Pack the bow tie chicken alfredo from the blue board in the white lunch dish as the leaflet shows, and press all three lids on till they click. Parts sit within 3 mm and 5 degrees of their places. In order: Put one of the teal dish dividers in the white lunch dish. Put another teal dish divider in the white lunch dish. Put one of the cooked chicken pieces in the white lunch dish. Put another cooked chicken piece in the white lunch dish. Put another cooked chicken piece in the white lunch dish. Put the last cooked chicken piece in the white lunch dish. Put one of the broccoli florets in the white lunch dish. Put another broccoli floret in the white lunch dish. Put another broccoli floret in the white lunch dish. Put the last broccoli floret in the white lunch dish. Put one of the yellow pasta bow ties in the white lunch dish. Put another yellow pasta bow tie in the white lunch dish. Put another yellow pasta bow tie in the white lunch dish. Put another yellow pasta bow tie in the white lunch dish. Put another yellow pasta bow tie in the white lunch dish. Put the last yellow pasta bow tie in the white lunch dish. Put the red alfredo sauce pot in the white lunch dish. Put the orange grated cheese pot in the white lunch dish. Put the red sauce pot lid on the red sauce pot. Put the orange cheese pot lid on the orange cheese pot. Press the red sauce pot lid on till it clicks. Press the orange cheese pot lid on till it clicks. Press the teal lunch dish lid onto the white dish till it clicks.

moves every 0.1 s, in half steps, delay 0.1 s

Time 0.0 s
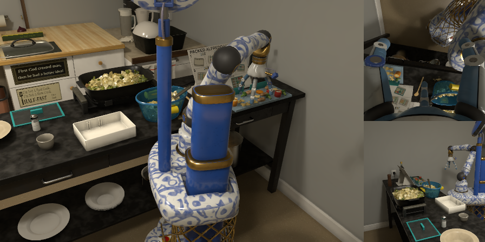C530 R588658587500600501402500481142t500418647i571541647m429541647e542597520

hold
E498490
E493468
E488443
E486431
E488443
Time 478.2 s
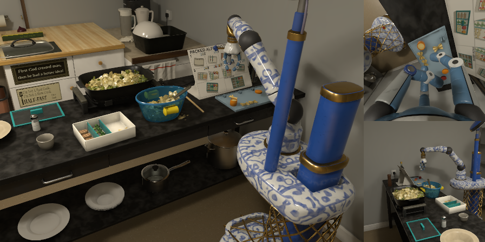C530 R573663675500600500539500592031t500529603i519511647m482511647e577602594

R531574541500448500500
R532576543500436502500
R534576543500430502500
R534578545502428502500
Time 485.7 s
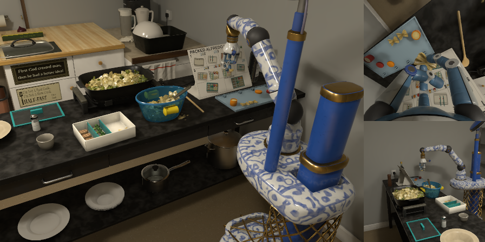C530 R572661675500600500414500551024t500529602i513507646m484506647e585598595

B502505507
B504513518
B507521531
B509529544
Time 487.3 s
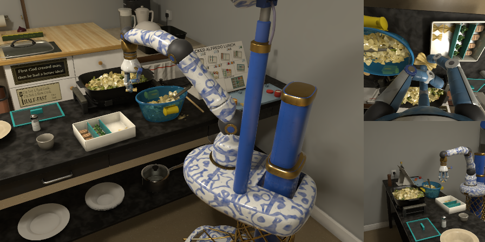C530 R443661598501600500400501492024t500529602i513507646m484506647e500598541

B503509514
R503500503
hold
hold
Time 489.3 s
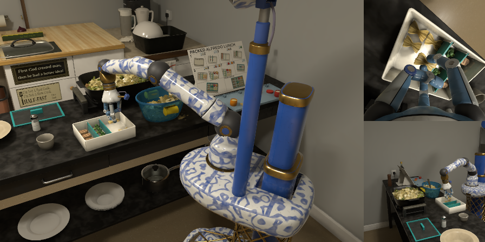C530 R426697591510598483417499444024t500529602i512507646m484506647e482622551

hold
hold
R497524497497498500500
R496550496497496500500
R494558494
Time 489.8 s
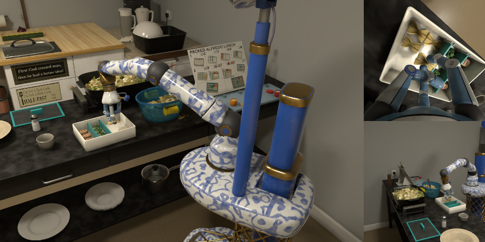C530 R425702590511598482418498442024t500529602i512507646m484506647e481624552

R496548496500498500500e487522496
R497534497
R500522497
R504512493
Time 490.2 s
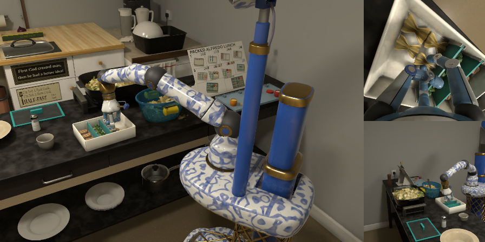C530 R425710589511598482419499442024t500529602i512507646m484506647e479628551

R507506490
R506502491
hold
hold
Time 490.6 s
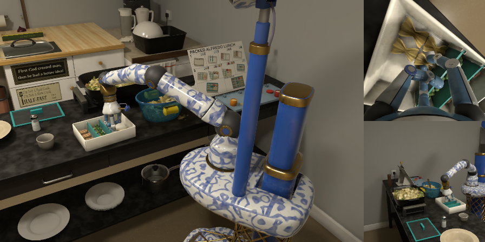C530 R426711588511598482419498442024t500529602i512507646m484506647e480626550

hold
hold
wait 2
R497498500
hold
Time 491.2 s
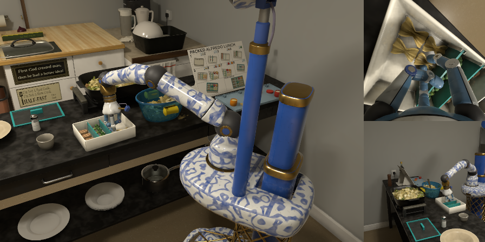C530 R425711588511598482419498442024t500529602i512507646m484506647e480626550

R500500500
hold
Ri503502500m497502500
hold
hold
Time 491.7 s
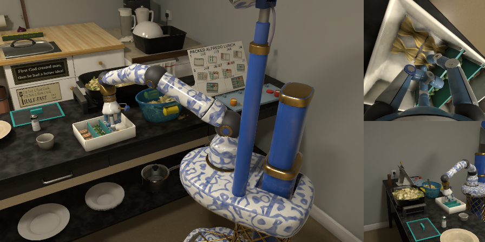C530 R425711588511598482419498442026t500529602i514508646m483507647e480626550

Rt500499499i503502500m497502499
Ri503502500m498503500
Rm497504500
hold
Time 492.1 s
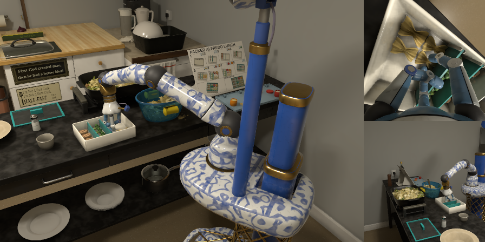C530 R425711588511598482419498442030t500528601i517510646m480510646e480626550

Rt500501501
hold
hold
R499464501
R493432501501500501500
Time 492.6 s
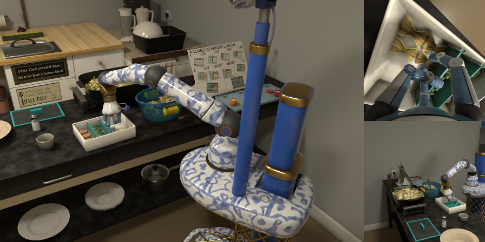C530 R425710588511598482419499442033t500529602i518510646m479512646e480625550

R473424507514500508500
R451438516526500514500
R445460516526500514500
R456482513517500511500
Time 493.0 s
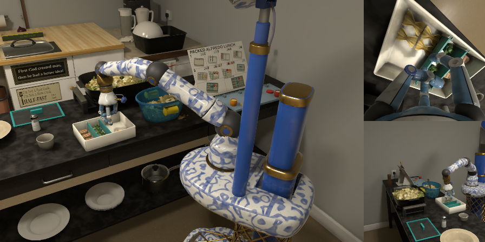C530 R418696590504600494419500442034t500529602i518510646m479512646e481622547

R475496509510500507500
R492500503
hold
hold
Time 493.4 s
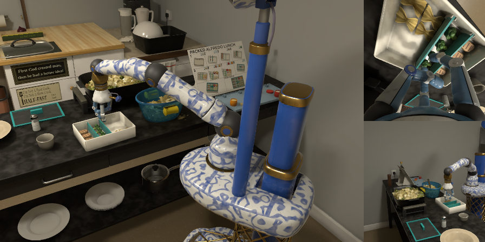C530 R413695592500600500419500442033t500529602i518510646m479512646e480622546

hold
R520476503500496500500
R540450505500492500500
R555430507500488500500
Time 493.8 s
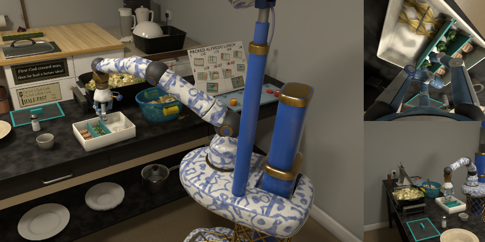C530 R417690592500600500420500439034t500529602i518510646m479512646e483617545

R559426505499484499500e540438483
R561424507499482499500
R562424505499482499500
R561424507499484499500
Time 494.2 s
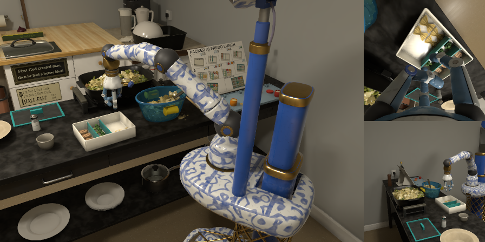C530 R430674594499600500428499430034t500529602i518510646m479512646e493604542

R557428508499486499500
R544444507501490499500
R531462506501494499500
R516480501
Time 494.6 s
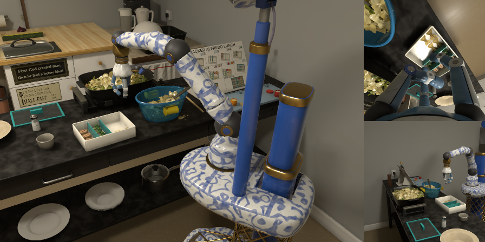C530 R440662595499600500434500425034t500529602i518510646m479512646e500596541

R506492500499498499500
hold
hold
hold
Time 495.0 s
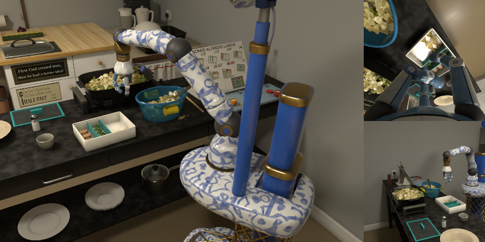C530 R440661595500600500435500424033t500529602i518510646m479512646e501596541

R500500500m503499500
hold
hold
hold
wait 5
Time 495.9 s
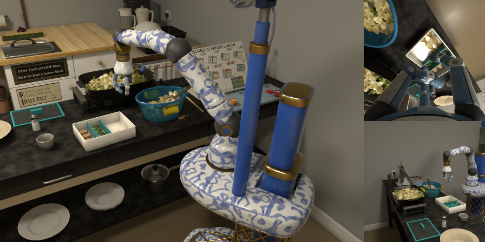C530 R440661595500600500435500424032t500529602i518510646m481511646e501596541

B499499498
B496495491
B491488480
B486482469
B481477458
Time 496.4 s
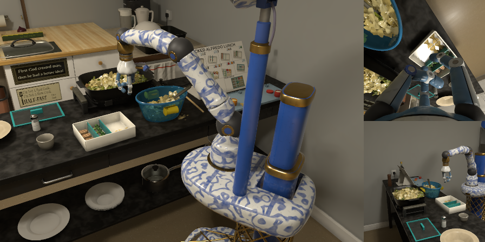C530 R447661601500600500432500427032t500529602i518510646m481511646e508596546

B477472450
B473467442
B470464436
B468462431
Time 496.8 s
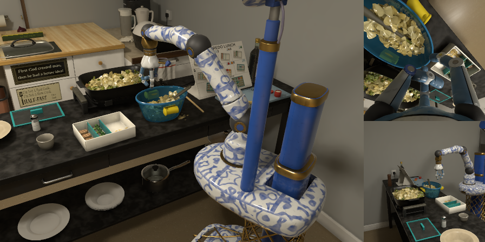C530 R478661623500600500421500438032t500529602i518510646m481511646e530596560

B466460427
B465459426
B466459427
B467461430
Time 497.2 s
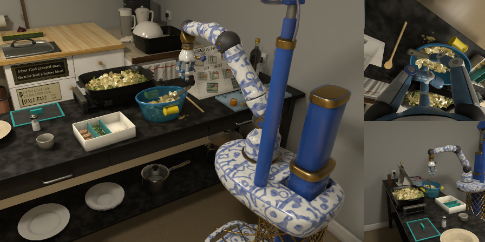C530 R525661645500600499410500457032t500529602i518510646m481511646e563596573

B469463434
B471465439
B475469446
B480475455
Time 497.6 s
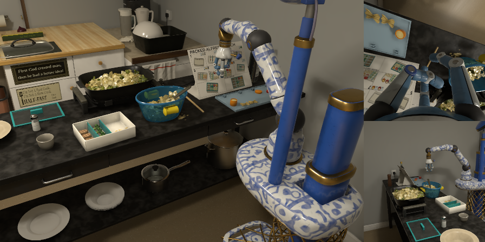C530 R569661656499600499403499474031t500529602i518510646m481511646e592596578

B484480464
B489485474
B493491485
hold
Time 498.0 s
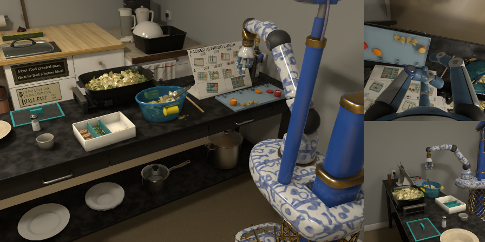C530 R593661658499600500401499484032t500529602i518510646m481511646e605596578

hold
hold
hold
hold
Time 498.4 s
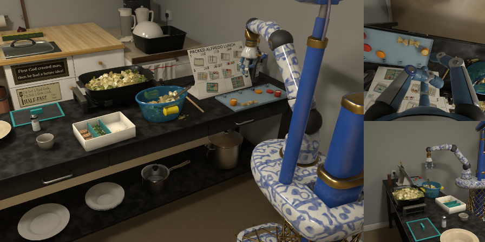C530 R593661658500600500401500484032t500529602i518510646m481511646e605596578

hold
R503526512500496502500
R508552525500492504500
R509572533500488504500
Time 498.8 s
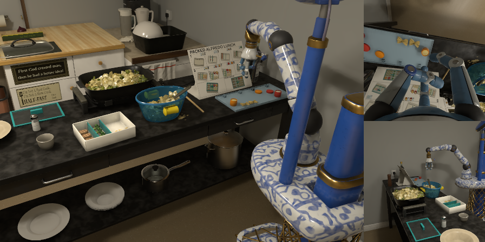C530 R594667661499600499402498481032t500529602i518510646m481511646e605598581

R511578535500484506500
R511582537500484506500
R513584539500484506500
R511580537500484506500
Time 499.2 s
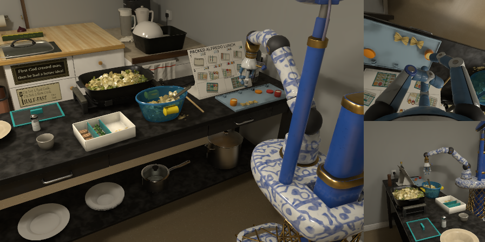C530 R596684668495600498405495470032t500529602i518510646m481511646e606607590

R511574535500486506500
R508558527500490504500
R506540519500494502500
R501518508502496502500
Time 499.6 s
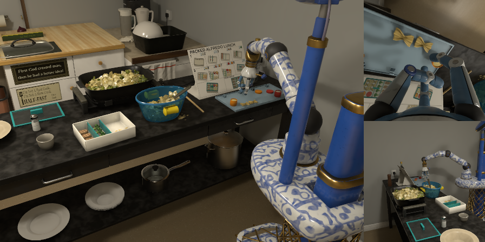C530 R597696674493600496408492463031t500529602i518510646m481511646e608615598

hold
hold
R500500500
hold
hold
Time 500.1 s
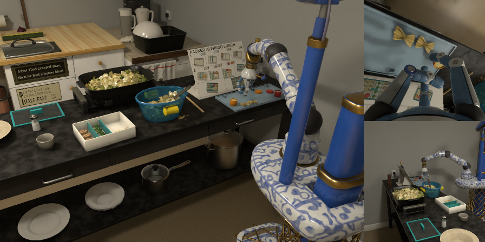C530 R597697675492600497408491462032t500529602i518510646m481511646e608616598

hold
hold
hold
R504500498
hold
